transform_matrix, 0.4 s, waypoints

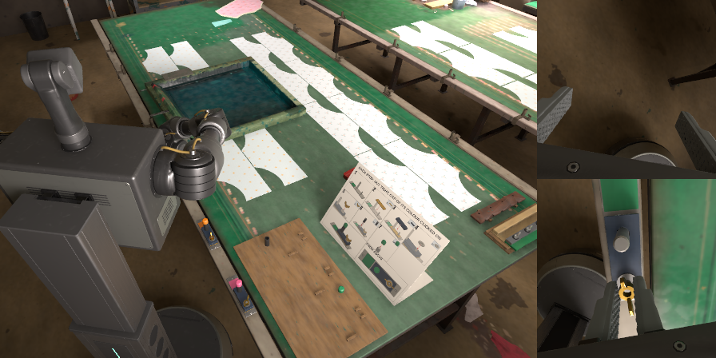R 510 -9 827, 0 0 -100, 71 -70 0, 16. L 429 427 894, 50 -18 -85, 0 -98 21, 110. Base. Camera -552 -537 1960, 71 11 -70, 15 -99 -1
right matrix: 0.702 0.712 -0.001 0.510 0.712 -0.702 0.003 -0.009 0.002 -0.002 -1.000 0.827; gripper: 0.016
left matrix: 0.865 0.003 0.501 0.429 0.106 -0.979 -0.176 0.427 0.490 0.205 -0.847 0.894; gripper: 0.110
base: 0.000 0.000 0.000

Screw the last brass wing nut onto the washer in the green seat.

right matrix: 0.702 0.712 -0.001 0.510 0.712 -0.702 0.004 -0.009 0.002 -0.003 -1.000 0.820; gripper: 0.000
left matrix: 0.865 0.003 0.501 0.429 0.105 -0.979 -0.176 0.427 0.490 0.205 -0.847 0.894
